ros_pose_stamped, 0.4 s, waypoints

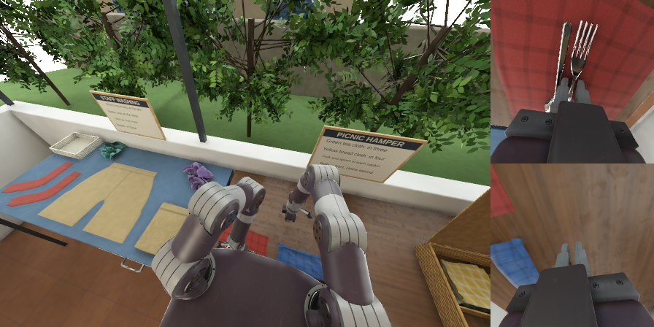R 452 -112 64, 1 0 -100, 100 -3 1, 13. L 222 111 18, 0 -1 -100, -100 -2 0, 17. Base. Head 15 48. Camera 19 20 958, 64 17 -75, 26 -97 0
right_pose: {position: {x: 0.4522, y: -0.1116, z: 0.0641}, orientation: {x: 0.717, y: 0.698, z: 0.002, w: 0.002}}
right_gripper: {position: 0.0127}
left_pose: {position: {x: 0.2218, y: 0.1111, z: 0.0175}, orientation: {x: 0.715, y: -0.699, z: 0.003, w: 0.003}}
left_gripper: {position: 0.0174}
base: {forward: 0.0000, left: 0.0000, turn_left: 0.000}
head: {pan: 0.262, tilt: 0.839}

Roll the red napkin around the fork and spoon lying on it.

right_pose: {position: {x: 0.4477, y: -0.0990, z: 0.0650}, orientation: {x: 0.717, y: 0.698, z: 0.002, w: 0.002}}
right_gripper: {position: 0.0167}
left_pose: {position: {x: 0.2288, y: 0.1169, z: 0.0453}, orientation: {x: 0.713, y: -0.701, z: 0.002, w: 0.003}}
